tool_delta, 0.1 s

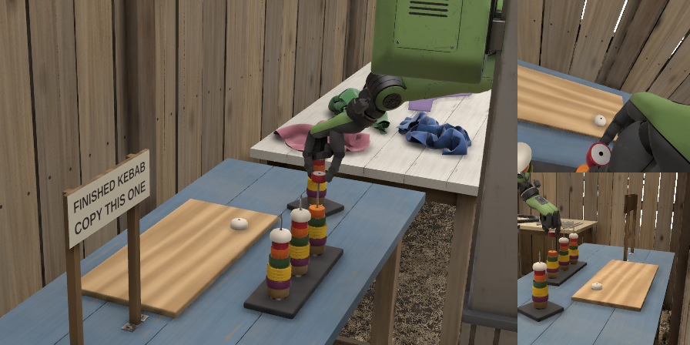R 146 609 1648, -13 98 -16, -78 0 62, 15, tips 15 26 124, 16 67 125, 6 45 63, -10 42 56. Base. Camera 802, 1 35 94, 100 -3 0

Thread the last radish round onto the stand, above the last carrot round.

R496501521500500502486t501507498i501493499m500500501r500499501 B500500500
